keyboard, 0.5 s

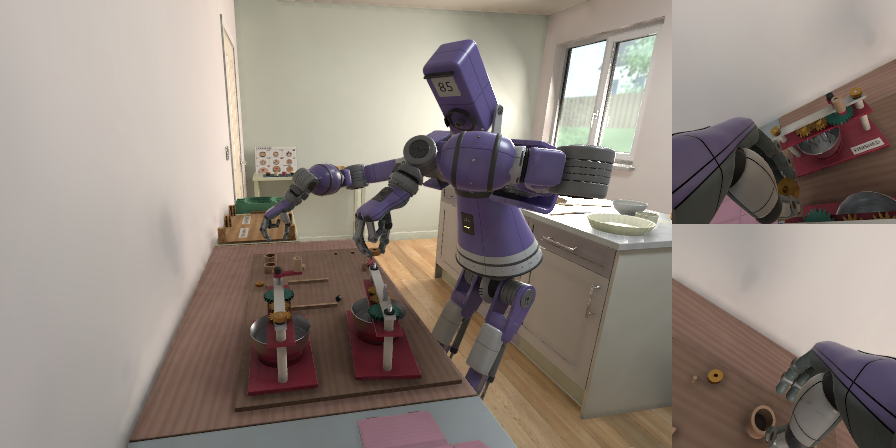R -206 396 1214, 1 100 0, -100 1 -9, 38, tips 15 20 124, 24 73 125, 6 73 125, -10 40 66. L 80 269 748, 1 100 0, 91 0 41, 18, tips 15 -26 125, 24 -58 125, 7 -60 125, -10 -43 56. Base. Camera 542, 0 28 96, 100 0 0

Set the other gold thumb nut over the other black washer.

R> a40 f51 s90 q3 L> x15
